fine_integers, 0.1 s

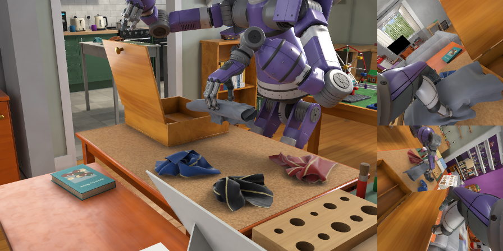R 563 -156 1173, 43 0 -90, 0 100 -1, 28, tips 15 17 125, 15 76 126, 7 43 74, -10 40 66. L 443 211 953, 5 0 -100, -100 3 -5, 60, tips 17 2 124, 21 -74 125, 4 -72 126, -13 -70 122. Base. Camera 1154 1093 1239, -54 -79 -30, -83 56 -1
56336,-15558,117293,-47,26952,-70,2774,1496,1715,12463,1517,7632,12557,668,4346,7420,-999,4031,6562,44304,21093,95331,-21583,22349,-484,5988,1691,203,12403,2115,-7353,12523,423,-7216,12565,-1271,-6997,12176,0,0,0

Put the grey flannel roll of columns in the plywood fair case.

53200,-17962,116675,-48,27214,-70,2798,1482,1728,12463,1441,7608,12574,669,4376,7378,-997,4001,6492,44349,19493,96334,-21448,22209,-761,4531,1565,-2153,12391,2086,-6164,12262,447,-6464,12353,-1251,-6648,12087,-2,-1,0
